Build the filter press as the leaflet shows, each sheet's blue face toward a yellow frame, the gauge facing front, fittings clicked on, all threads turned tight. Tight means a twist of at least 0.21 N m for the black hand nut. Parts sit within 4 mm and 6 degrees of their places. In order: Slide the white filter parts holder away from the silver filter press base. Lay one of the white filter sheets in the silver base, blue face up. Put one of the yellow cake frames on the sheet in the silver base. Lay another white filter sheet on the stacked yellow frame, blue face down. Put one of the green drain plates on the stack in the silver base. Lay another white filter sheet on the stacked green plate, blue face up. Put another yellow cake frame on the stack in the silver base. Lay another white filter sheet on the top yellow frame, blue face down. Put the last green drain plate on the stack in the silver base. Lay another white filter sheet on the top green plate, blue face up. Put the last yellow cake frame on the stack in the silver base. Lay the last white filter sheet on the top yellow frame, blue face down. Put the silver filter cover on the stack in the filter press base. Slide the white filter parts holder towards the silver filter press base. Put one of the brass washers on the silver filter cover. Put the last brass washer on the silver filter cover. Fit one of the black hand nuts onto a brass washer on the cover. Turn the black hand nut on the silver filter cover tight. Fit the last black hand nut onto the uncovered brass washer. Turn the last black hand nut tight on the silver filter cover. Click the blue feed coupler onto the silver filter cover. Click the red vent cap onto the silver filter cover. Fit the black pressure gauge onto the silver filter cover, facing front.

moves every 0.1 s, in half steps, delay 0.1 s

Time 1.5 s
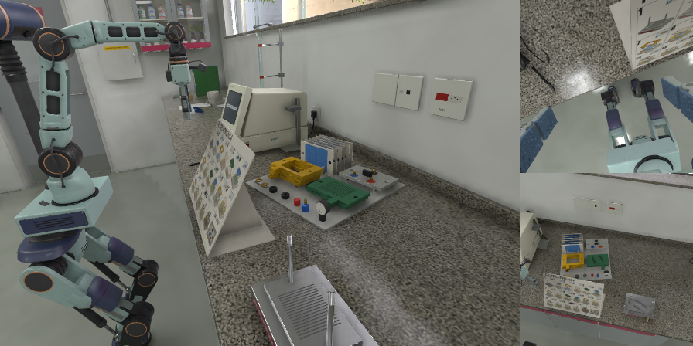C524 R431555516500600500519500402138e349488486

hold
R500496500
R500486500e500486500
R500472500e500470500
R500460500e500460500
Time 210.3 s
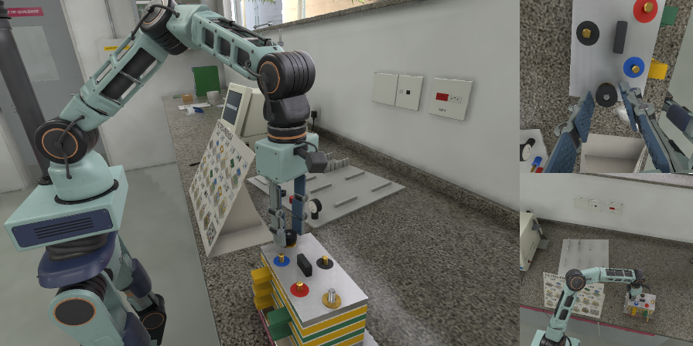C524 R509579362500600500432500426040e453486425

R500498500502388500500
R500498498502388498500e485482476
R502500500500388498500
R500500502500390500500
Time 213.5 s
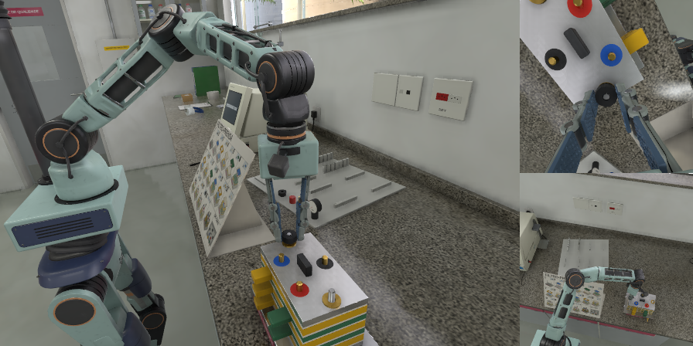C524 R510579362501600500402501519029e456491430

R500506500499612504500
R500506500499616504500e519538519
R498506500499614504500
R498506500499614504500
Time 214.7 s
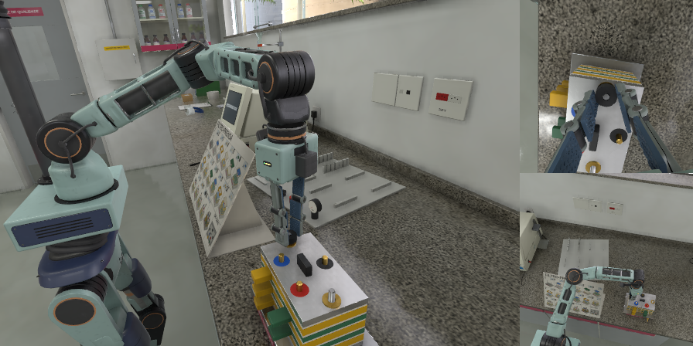C524 R510579362501600500574499567029e464507437

hold
R498506502500502502510
hold
hold
R500502498500500502500
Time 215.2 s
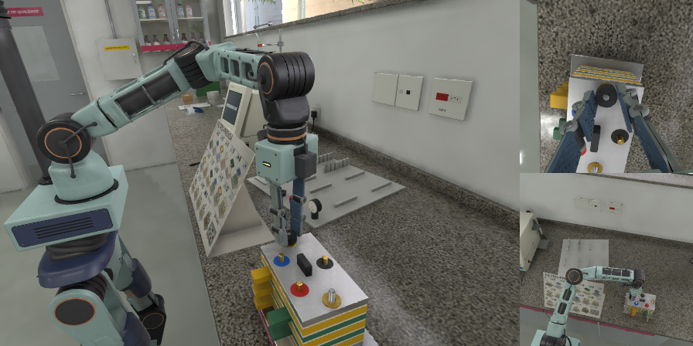C524 R510579362501600500574499567039e464507438

R500500498500474500500
R500500500500428500500e494486497
R500498502500398500500
R500500500502390498500e491478491
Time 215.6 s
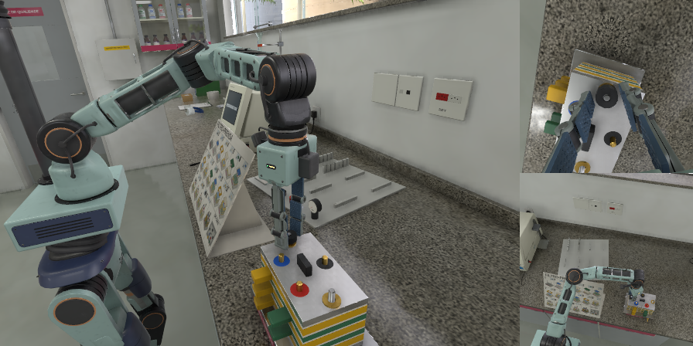C524 R510580362500600500555500583039e463506437

R500500500502390498500
R500500500500388498500
R502498500500388498500e488472488
R500498500502386498500
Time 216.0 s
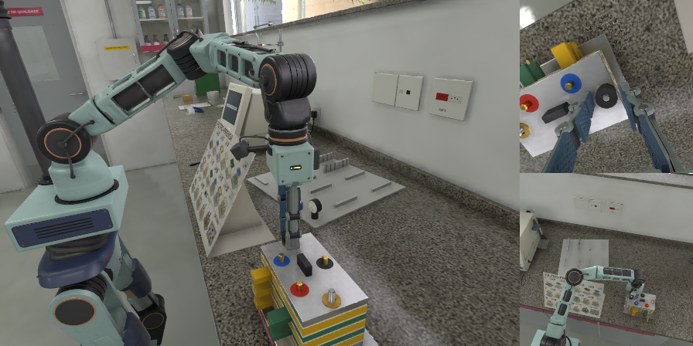C524 R510580362500600500464500593039e460499434

R500500500502390500500e488476486
R500498500500388498500
R502498500500386498500
R500500500500386500500e486476482
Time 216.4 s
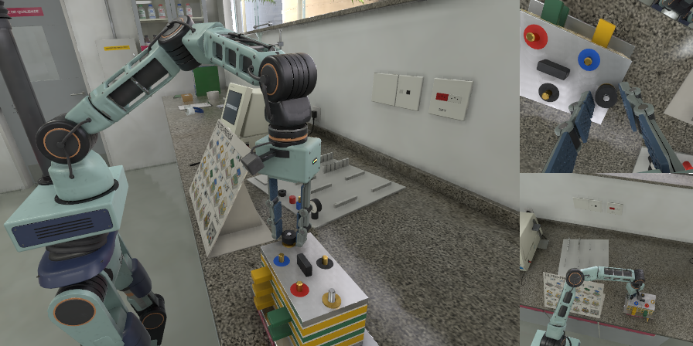C524 R510580362500600500410500544039e458494432

R500500498500386500500
R502500500502388498500e487476480
R500498500502388498500
R500500500500386498500
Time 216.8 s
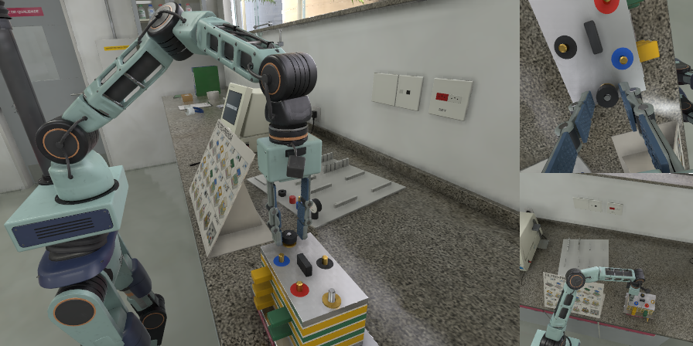C524 R510580362500600500408500461039e455488427

R500498500500388500500e483480477
R500498500502388500500
R500500500502388500500
R500500498500388498500e485480478
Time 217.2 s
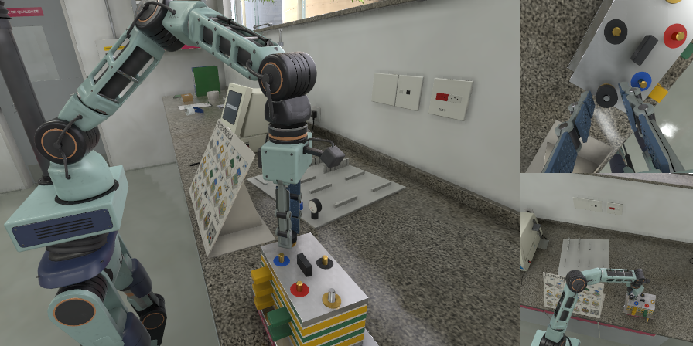C524 R510580362500600500469500405039e451484422

R500498500500388498500
R500500500500388500500
R500500500502388500500
R500500500502388498500e485488476
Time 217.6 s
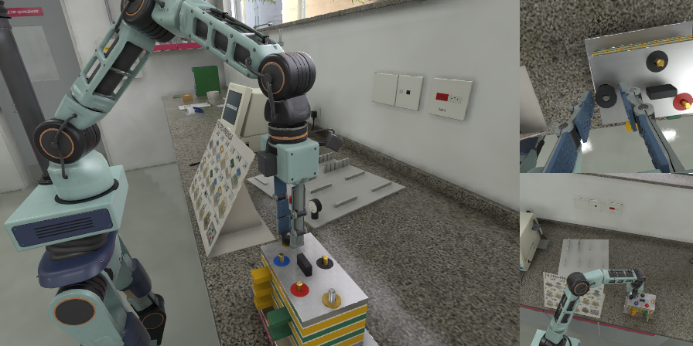C524 R510580362500600500560500420039e447479414

R500498500500388498500
R500500502500388500500
R500498498500414500481
R500500498500460500500
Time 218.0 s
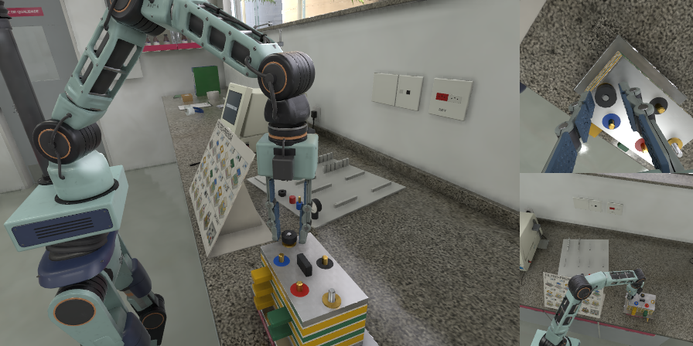C524 R510580362500600500599500483039e444477410

hold
R502500502500500498500
hold
hold
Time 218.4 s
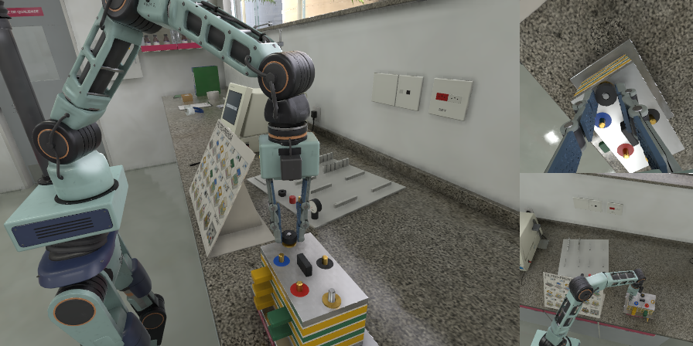C524 R509579362500600500600500501029e443476409

R502500502500526500500
R502500502500570500500e511508520
R502502502500602500500
R502502502500614500500
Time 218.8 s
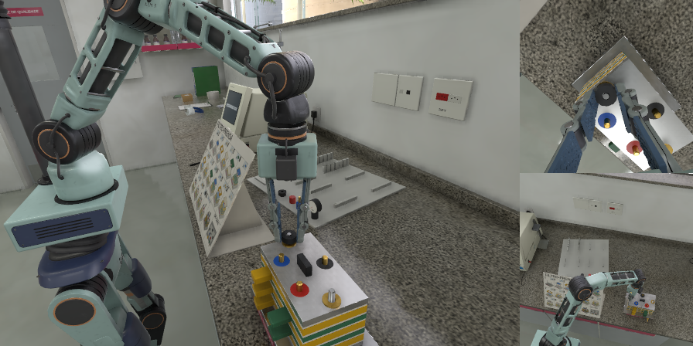C524 R509579362500600500597500477029e444477411

R504502503500612500500
R504502503500614502500e520518531
R504502501500612502500
R504502501500614502500
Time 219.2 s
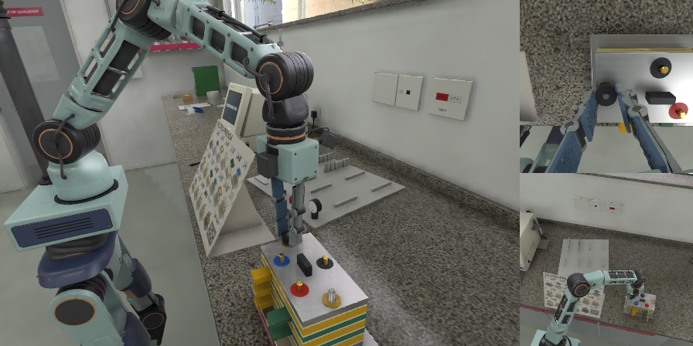C524 R509579362500600500547500411029e447479417

R504502501500614500500e520522527
R504502501498616500500
R504504499498614502500
R504504499498612502500
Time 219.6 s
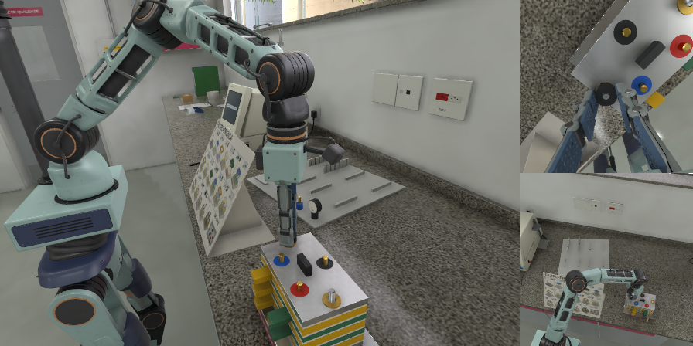C524 R509579362500600500464500407029e451483423

R504504499498614502500e520528527
R504504499498614502500
R502504498498616502500
R503504496497616504500e519534525
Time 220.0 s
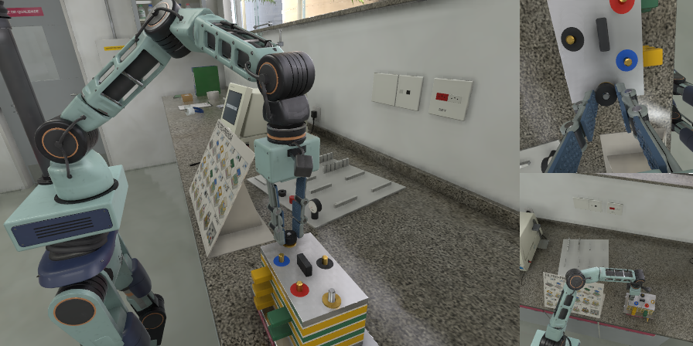C524 R509579362501600501406501465029e455488427

R501504496497614504500
R500504498497614504500
R500506498497614504500e519536519
R498506498499614504500
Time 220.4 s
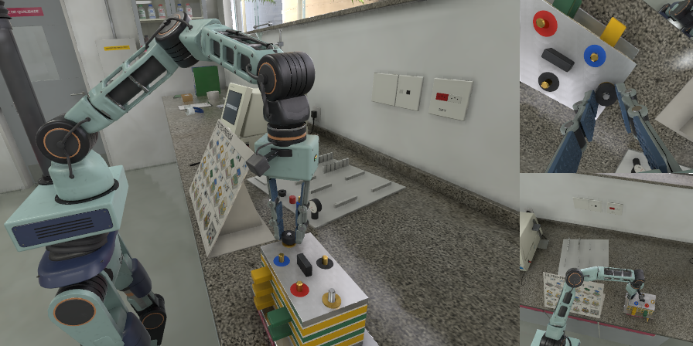C524 R510579362501600500418501557029e459496433

R498506498499616504500
R498506498499614504500e518536513
R498506498499614504500
R496506499499616504500
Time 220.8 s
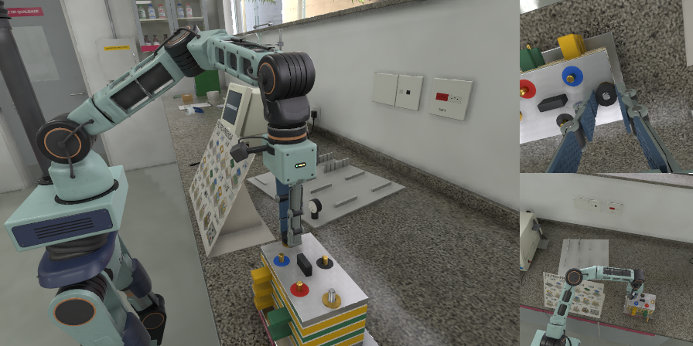C524 R510579362501600500490500600029e462502436

R496506499499614504500e513534508
R496506499499616504500
R496506501499586504500
R498506502500544502500
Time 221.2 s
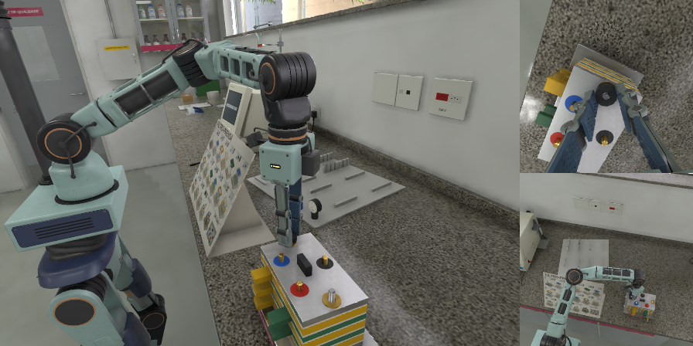C524 R510579362501600500566499575029e464507437

R498506502500512502500
hold
hold
R498506502500500502510
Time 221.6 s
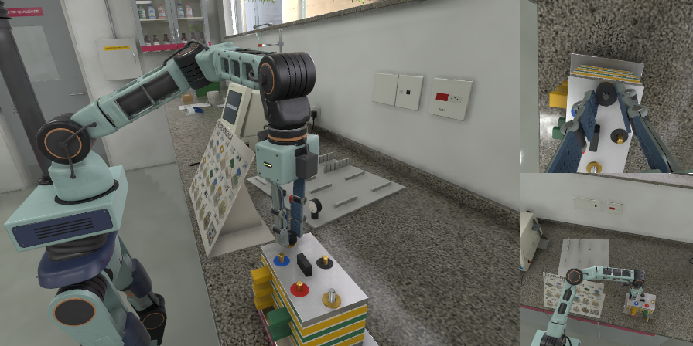C524 R510579362501600500574499567029e464507437

hold
hold
hold
R500500498500476500500e502502500
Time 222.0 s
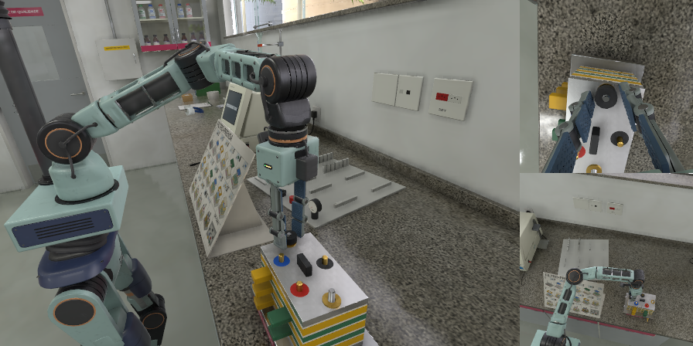C524 R510580362500600500574500567039e464508437

R500500498500430500500
R500500500500400498500
R500498500502390498500e489476492
R500498500502388500500
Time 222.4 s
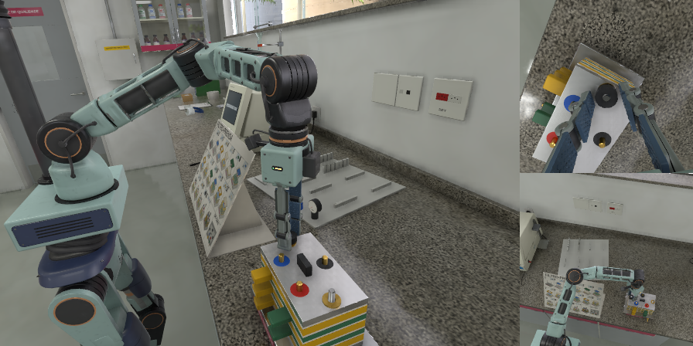C524 R510580362500600500537500593039e463505437

R502500500500388500500
R502498500500388498500e487472490
R498498500502390498500
R500500500502388498500e488474486
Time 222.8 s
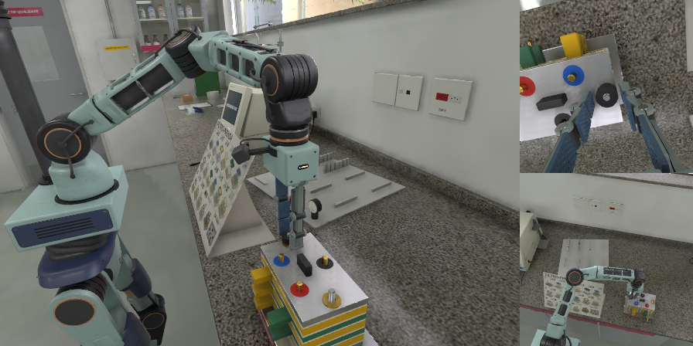C524 R510580362500600500454500589039e460499434

R500500500502390498500
R500500500500388498500
R500498500500388498500e486474484
R500498500500388500500
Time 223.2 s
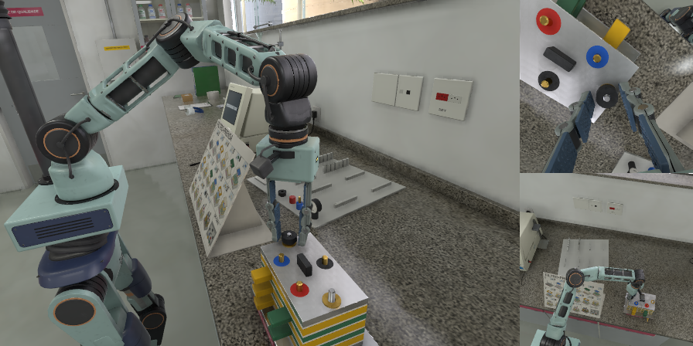C524 R510580362500600500403500524039e457493430

R502500500500388500500
R500500500502388498500e485476478
R500498498502390498500
R500498500500390500500
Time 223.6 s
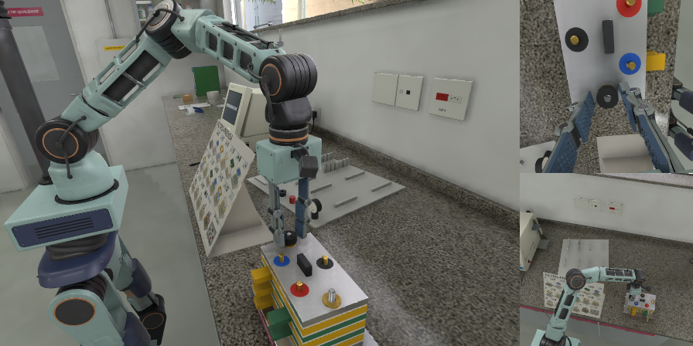C524 R510580362500600500425500434039e453486425

R500500500500386500500
R500500500502388498500e485482478
R500498500502388498500
R500500500500390500500
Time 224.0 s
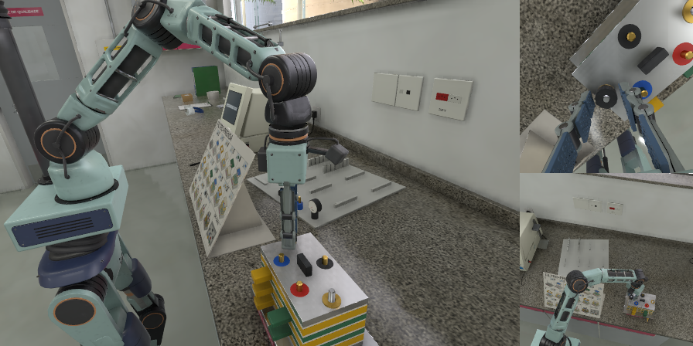C524 R510580362500600500491500400039e451483421

R500500498500388498500
R500500500500388498500
R500498500500388498500e487488478
R500498500500388500500
